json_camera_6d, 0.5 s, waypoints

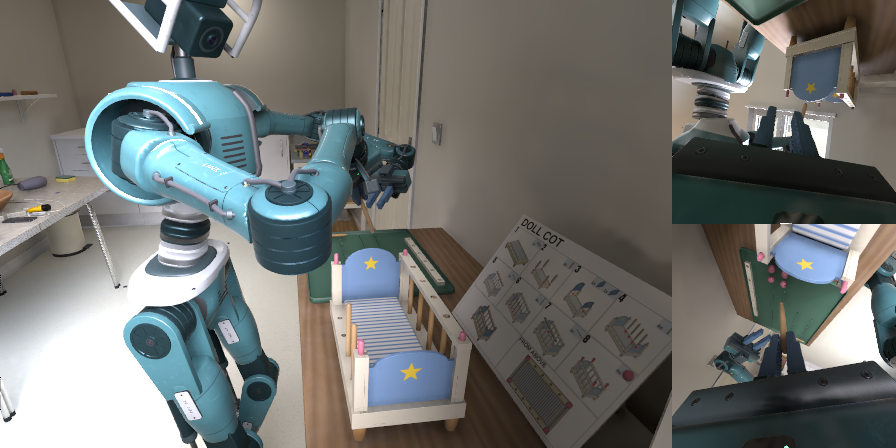R 52 -59 827, 19 51 84, -77 61 -20, 8. L 106 -56 1025, -47 69 -54, 82 12 -57, 22. Base. Camera 1352, 0 -94 -35
{"right": {"position": [0.052, -0.059, 0.827], "rotation": [0.610, 0.607, -0.509, -0.769, 0.607, -0.199], "gripper": 0.008}, "left": {"position": [0.106, -0.056, 1.025], "rotation": [0.331, 0.711, 0.621, 0.816, 0.115, -0.567], "gripper": 0.022}, "base": [0.000, 0.000, 0.000]}

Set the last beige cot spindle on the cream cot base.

{"right": {"position": [0.027, -0.004, 0.741], "rotation": [0.586, 0.525, -0.617, -0.810, 0.375, -0.450], "gripper": 0.000}, "left": {"position": [0.063, -0.070, 1.139], "rotation": [0.610, 0.517, 0.600, 0.648, 0.108, -0.754], "gripper": 0.022}, "base": [0.000, 0.000, 0.000]}
